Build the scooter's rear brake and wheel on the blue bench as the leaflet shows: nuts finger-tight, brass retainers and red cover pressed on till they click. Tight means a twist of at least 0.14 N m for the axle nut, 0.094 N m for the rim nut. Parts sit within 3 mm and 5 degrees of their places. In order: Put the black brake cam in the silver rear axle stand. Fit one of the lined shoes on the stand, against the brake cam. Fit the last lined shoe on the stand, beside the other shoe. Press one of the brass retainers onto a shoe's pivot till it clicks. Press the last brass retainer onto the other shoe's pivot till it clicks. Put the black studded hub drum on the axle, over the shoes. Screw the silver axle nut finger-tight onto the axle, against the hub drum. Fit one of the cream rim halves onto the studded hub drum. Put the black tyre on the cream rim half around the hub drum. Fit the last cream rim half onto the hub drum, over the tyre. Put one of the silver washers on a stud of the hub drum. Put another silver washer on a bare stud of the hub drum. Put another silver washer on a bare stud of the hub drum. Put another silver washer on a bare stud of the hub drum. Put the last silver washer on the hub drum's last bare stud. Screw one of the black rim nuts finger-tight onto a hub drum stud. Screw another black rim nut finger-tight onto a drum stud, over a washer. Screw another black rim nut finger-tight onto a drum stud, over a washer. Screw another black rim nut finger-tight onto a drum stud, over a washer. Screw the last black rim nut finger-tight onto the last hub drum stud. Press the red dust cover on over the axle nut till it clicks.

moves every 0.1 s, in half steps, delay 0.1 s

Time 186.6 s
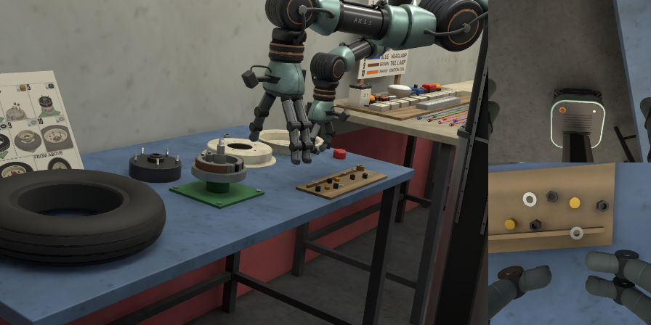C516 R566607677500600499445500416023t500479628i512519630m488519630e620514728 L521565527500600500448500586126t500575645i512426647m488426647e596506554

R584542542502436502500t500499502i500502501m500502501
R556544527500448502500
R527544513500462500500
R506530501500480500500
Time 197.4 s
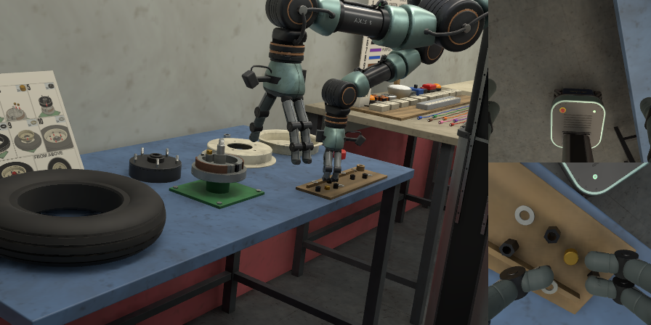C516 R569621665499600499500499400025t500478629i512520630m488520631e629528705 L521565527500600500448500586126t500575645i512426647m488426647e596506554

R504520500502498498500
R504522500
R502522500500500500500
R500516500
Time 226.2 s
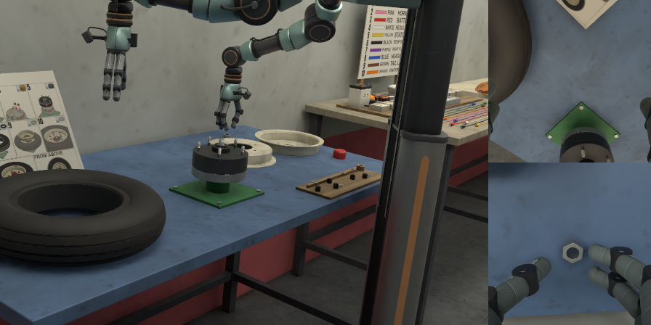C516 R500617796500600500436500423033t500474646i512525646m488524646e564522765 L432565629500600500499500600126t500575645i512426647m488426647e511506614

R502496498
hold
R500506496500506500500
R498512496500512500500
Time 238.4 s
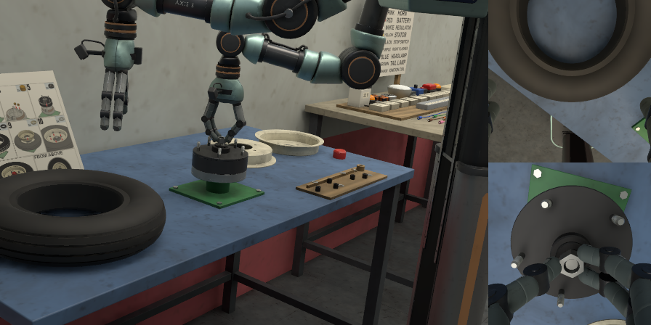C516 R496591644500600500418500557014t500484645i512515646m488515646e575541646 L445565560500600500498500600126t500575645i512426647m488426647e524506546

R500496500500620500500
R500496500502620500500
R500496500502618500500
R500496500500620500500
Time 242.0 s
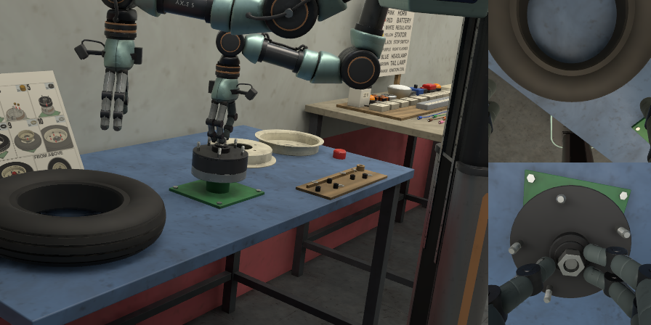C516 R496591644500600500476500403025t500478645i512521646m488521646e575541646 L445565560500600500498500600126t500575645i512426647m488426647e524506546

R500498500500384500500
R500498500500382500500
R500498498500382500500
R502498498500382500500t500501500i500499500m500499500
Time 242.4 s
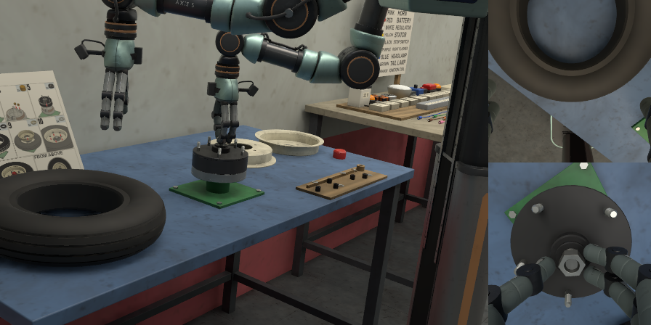C516 R495591645500600500557500418025t500478645i512521646m488521646e575541646 L445565560500600500498500600126t500575645i512426647m488426647e524506546

R502498498500384500500t500505500i500496500m500495500
R502498498500384500500
R502498498500414500500t500505500i500496500
R502498498500460500500t500501500i500496500m500496500
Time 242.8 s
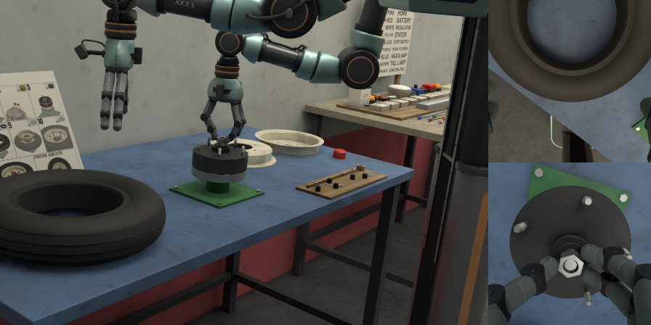C516 R495591644500600500598500478018t500481646i512517646m488517647e575541646 L445565560500600500498500600126t500575645i512426647m488426647e524506546

R502498498t500500499i500496501m500499500
Rt500505498i500499499m500498499
Rt500510497i500496499m500494498
Rt500513496i500495497m500492497
Rt500513495i500494497m500491497
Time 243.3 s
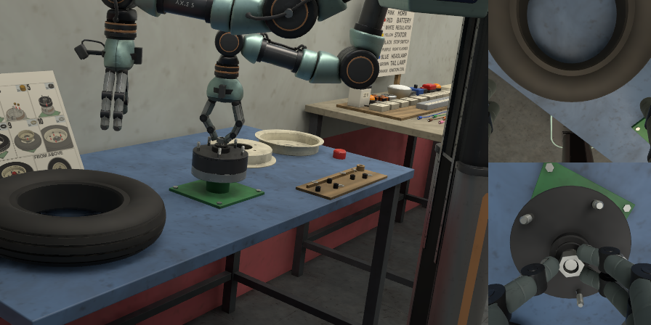C516 R495591644500600500598500482015t500483645i512514646m488516646e575541646 L445565560500600500498500600126t500575645i512426647m488426647e524506546

R504498498500532500500i500493497
R504498498500578500500t500512495m500490496
R504498498500608500500i500495498
R504498498500618500500
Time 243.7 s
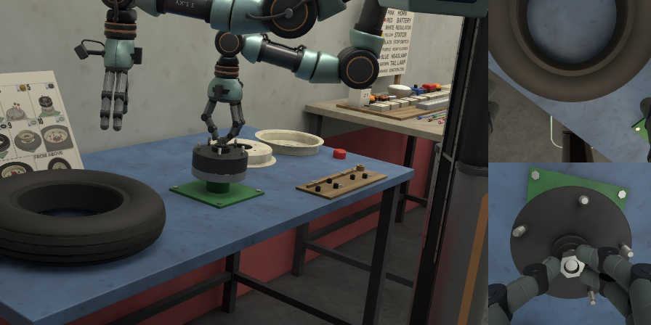C516 R495591645500600500580500440014t500484645i512513645m488516646e575541646 L445565560500600500498500600126t500575645i512426647m488426647e524506546

R504498498502618500500
R502498498502618500500
R502496498500620500500
R502496498500620502500
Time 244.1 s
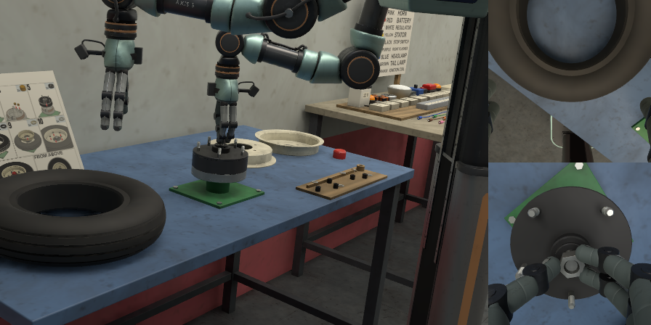C516 R496591645501600500509500400014t500484645i512513645m488516646e575541646 L445565560500600500498500600126t500575645i512426647m488426647e524506546

R502498500500618500500
R502498498500618500500
R502498500500618500500
R502498500502618500500
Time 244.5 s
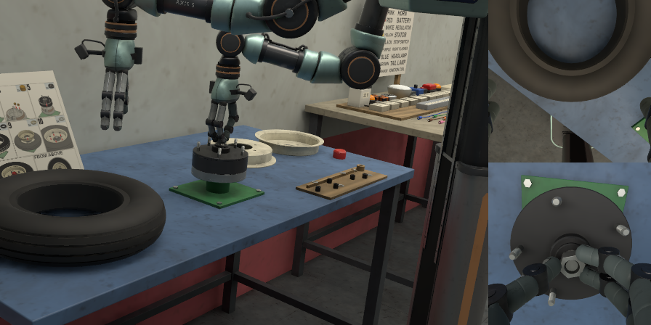C516 R496591644500600500432500426014t500484645i512514645m488516646e575541646 L445565560500600500498500600126t500575645i512426647m488426647e524506545

R500498500502618500500
R500498500500616500500
R502496500500618500500
R502498500502616500500
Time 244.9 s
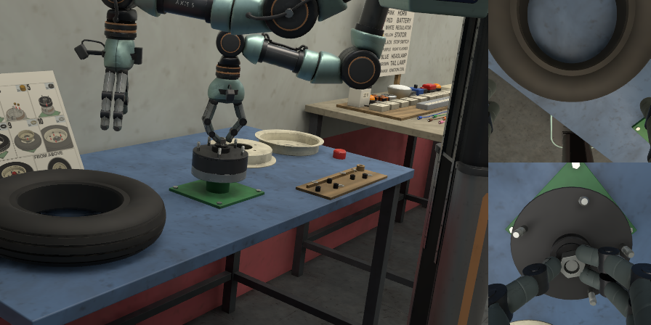C516 R496591644500600500400500501014t500484645i512514645m488516646e575541646 L445565560500600500498500600126t500575645i512426647m488426647e524506545

R502498500502618500500
R502496502500618500500
R502498502500618500500
R502498502502618500500
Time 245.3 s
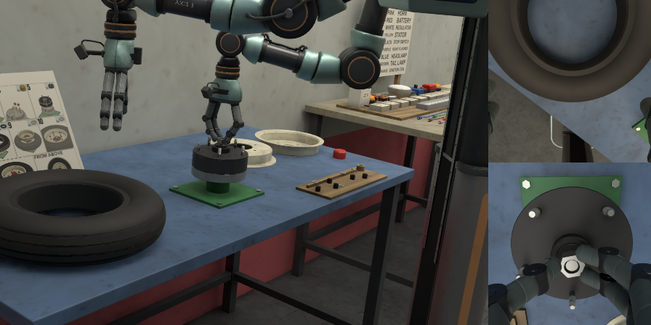C516 R496591644500600500434501575014t500484645i512514645m488516646e575541646 L445565559500600500498500600126t500575645i512426647m488426647e524506545

R502498502502618500500
R502498502500620500500
R504498502500620500500
R504498502500616500500
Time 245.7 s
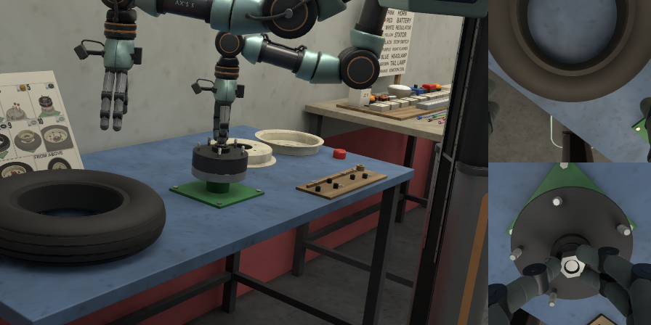C516 R495591644500600500512500599014t500484645i512514645m488516646e575541646 L445565560500600500498500600126t500575645i512426647m488426647e524506546

R504498502502618500500
R504498502500618500500t500511496i500496499
R504498500500618500500t500505499i500498500m500495499
R504498500500616500500t500499500i500501500m500501500
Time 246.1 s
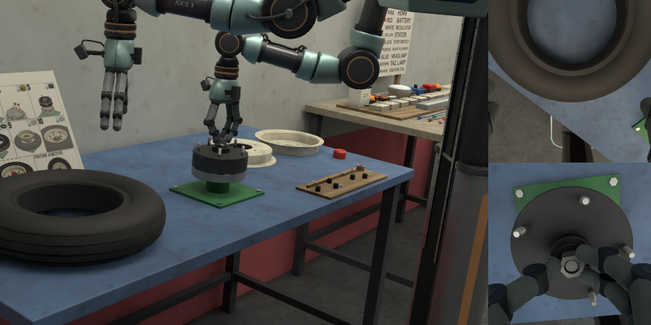C516 R495591644500600500582500558014t500483645i512514645m488516646e575541646 L445565560500600500498500600126t500575645i512426647m488426647e524506546

R504498500500584498500t500498500i500502500m500502500
R504498498500540498500t500497500i500503500m500503500
R502498498500510500500i500503500m500503500
Rm500502500
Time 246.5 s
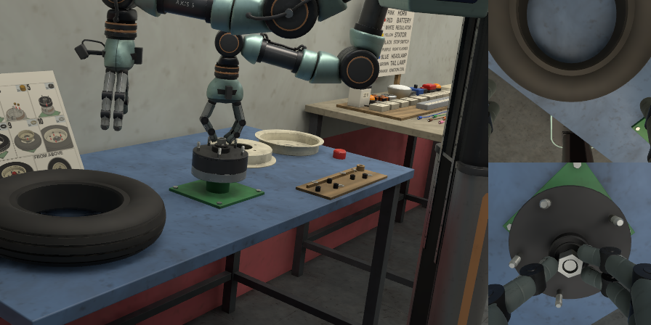C516 R495591644500600500597500523020t500480646i512516645m488519646e575541646 L445565560500600500498500600126t500575645i512426647m488426647e524506546

R502498500500498500500
R502498500500466500500t500499499i500502500m500501500
R502498500500422500500t500499500i500503501
R502498498500390500500t500498500m500501500
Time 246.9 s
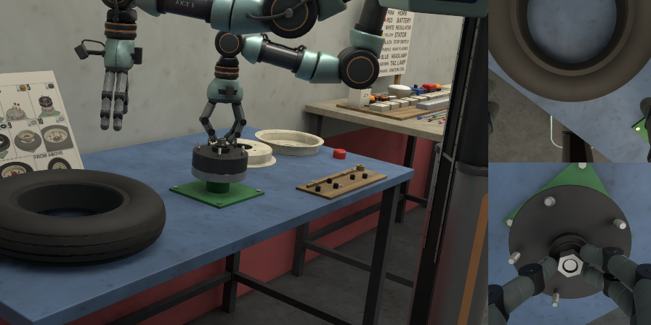C516 R495591644500600500588500548023t500479645i512518646m488520646e575541646 L445565560500600500498500600126t500575645i512426647m488426647e524506545

R502498498500384500500
R504498498500382502500
R504496498500382502500i500501500
R504498498500384500500
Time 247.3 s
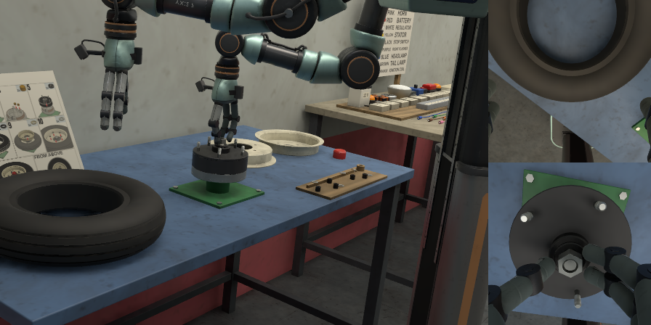C516 R496591644500600500525500597025t500478645i512520646m488521646e575541646 L445565560500600500498500600126t500575645i512426647m488426647e524506545

R504498498500380500500
R502498498500380500500
R502498500500382500500
R502498500500382500500
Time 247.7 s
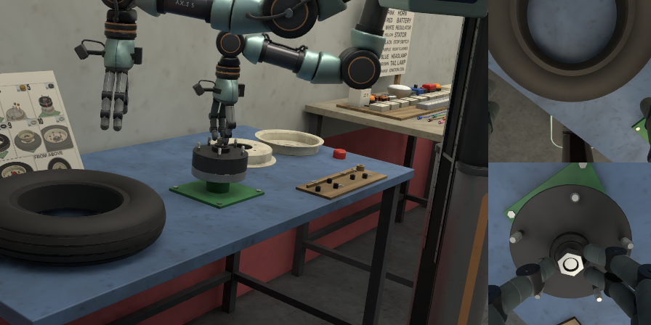C516 R496591644500600500445500583026t500478645i512521646m488521646e575541645 L445565560500600500498500600126t500575645i512426647m488426647e524506545

R504498500500382500500
R504498500500384500500
R504498500500382500500
R502498500500382500500
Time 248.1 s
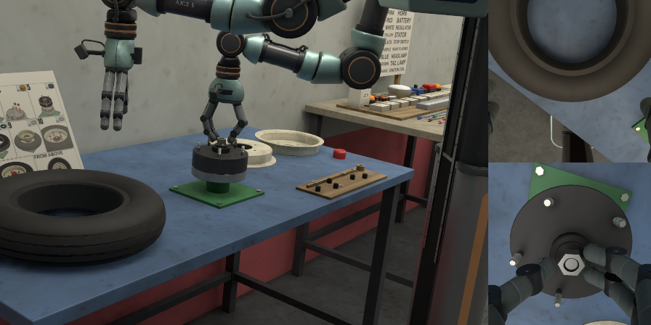C516 R496591644500600500401500514026t500478645i512521646m488521646e576541646 L445565560500600500498500600126t500575645i512426647m488426647e524506545

R502498502500384500500
R500498502500384500500
R500498500500380500500
R500498500500384500500
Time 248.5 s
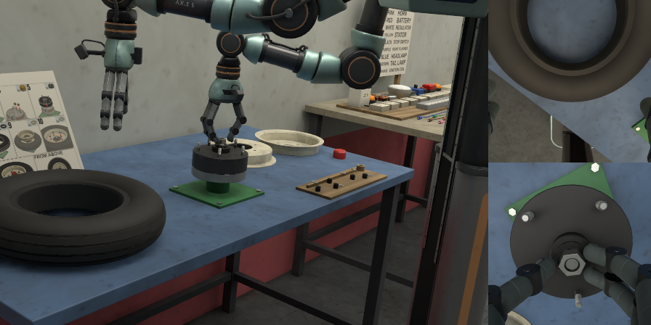C516 R496591644500600500423500436026t500478645i512521646m488521646e575541646 L445565560500600500498500600126t500575645i512426647m488426647e524506545

R502498500500382500500
R502498500500384500500
R502498500500382500500
R500498498500382500500
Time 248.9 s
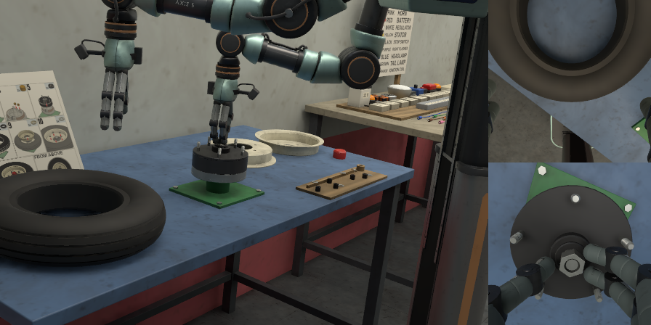C516 R496591645500600500497500400026t500478645i512521646m488521646e575541646 L445565560500600500498500600126t500575645i512426647m488426647e524506546

R500498498500384500500
R500498498500382500500
R502498498500382500500t500502500i500499500m500499500
R502498498500382500500t500505500i500496500m500495500
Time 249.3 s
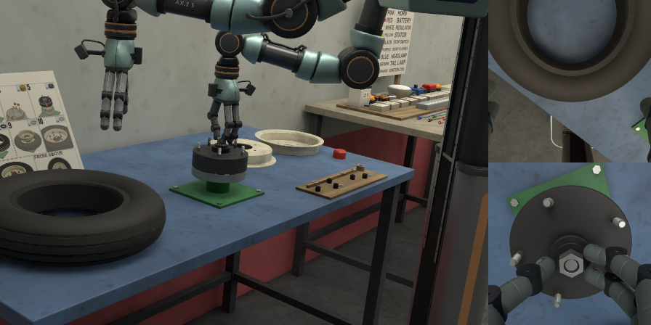C516 R495591644500600500572500431025t500478645i512521646m488521646e575541646 L445565560500600500498500600126t500575645i512426647m488426647e524506546

R502498498500386500500
R500498498500416500500t500505500i500496500m500495500
R502498498500458500500t500499500i500496500m500495500
Rt500502499i500499500m500499500
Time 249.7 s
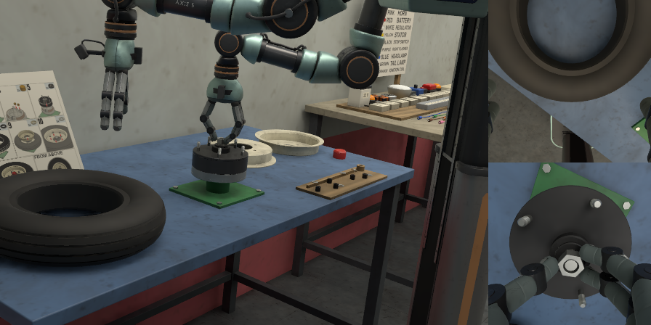C516 R495591644501600500598499482018t500482646i512517647m488516647e575541646 L445565560500600500498500600126t500575645i512426647m488426647e524506546

Rt500506498i500496499m500497499
Rt500512496i500494498m500495498
Rt500513495i500493497m500493497
R502498500500502500500t500513495i500491497m500492497
R502498500500534500500m500491497
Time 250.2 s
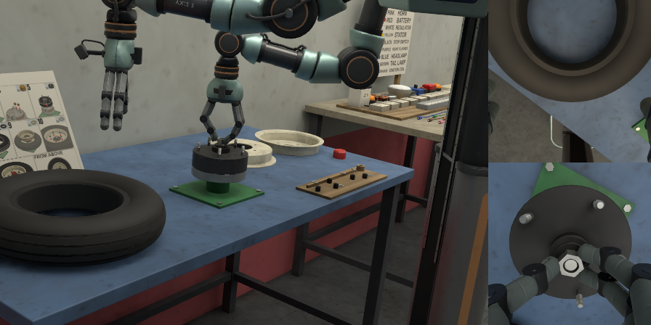C516 R495591644501600500598499482015t500483645i512516646m488515646e575541646 L445565560500600500498500600126t500575645i512426647m488426647e524506545

R504498500500578502500
R504498500500608502500i500490496
R504498500500616500500t500513495
R504498500500616498500
